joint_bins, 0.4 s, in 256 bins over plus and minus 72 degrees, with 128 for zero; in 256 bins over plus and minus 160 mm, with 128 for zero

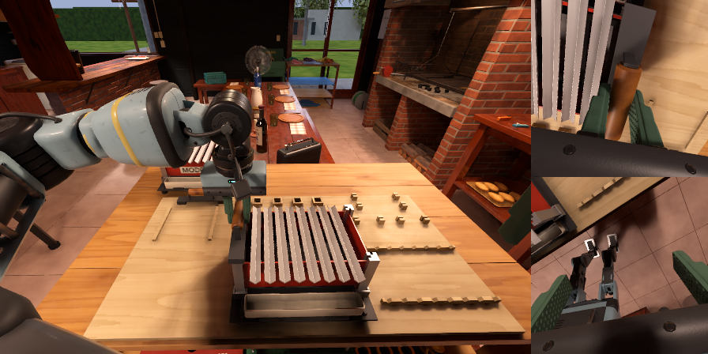R joints -12 137 42 113 -46 83 -133, 350 -253 334, 0 0 -100, 0 -100 0, 110. L joints 108 42 -86 112 -80 97 89, 403 173 202, 1 0 -100, -31 95 0, 21. Torso joints 512. Base. Head 17 34. Camera 105 26 525, 79 24 -57, 29 -96 0

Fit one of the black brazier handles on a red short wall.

128 128 128 128 128 128 128 255 126 128 127 129 126 126 128 0 128 128 128 128 128 128
